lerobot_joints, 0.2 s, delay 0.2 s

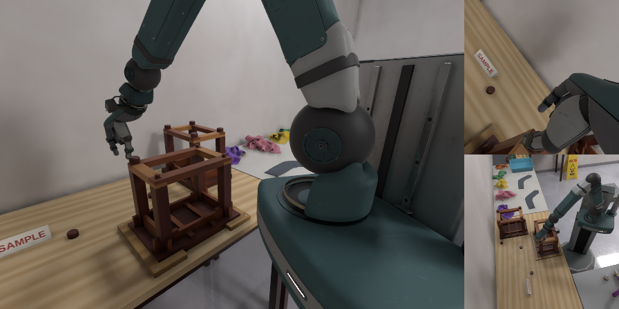R joints 45 16 119 7 -1, 436 -361 1067, 0 -1 -100, 71 -70 1, 25, tips 15 19 125, 15 75 125, 6 44 74. Torso joints 701. Base. Camera 272 280 1267, -21 -92 -33, -97 23 0
{"j1.pos": 45.4, "j2.pos": 16.2, "j3.pos": 119.1, "j4.pos": 7.3, "j5.pos": -0.8, "grip.pos": 26, "thumb_x.pos": 15.2, "thumb_y.pos": 19.4, "thumb_z.pos": 124.7, "index_x.pos": 15.1, "index_y.pos": 74.8, "index_z.pos": 125.4, "middle_x.pos": 6.2, "middle_y.pos": 43.6, "middle_z.pos": 74.2, "t1.pos": 700.7, "forward.pos": 0.0, "left.pos": 0.0, "turn_left.pos": 0.0}

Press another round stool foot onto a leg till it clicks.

{"j1.pos": 38.8, "j2.pos": 28.2, "j3.pos": 114.2, "j4.pos": 0.3, "j5.pos": -0.6, "grip.pos": 26, "thumb_x.pos": 15.3, "thumb_y.pos": 19.2, "thumb_z.pos": 124.7, "index_x.pos": 14.9, "index_y.pos": 74.0, "index_z.pos": 125.4, "middle_x.pos": 6.1, "middle_y.pos": 43.8, "middle_z.pos": 74.0, "t1.pos": 700.6, "forward.pos": -0.1, "left.pos": 0.0, "turn_left.pos": 0.0}
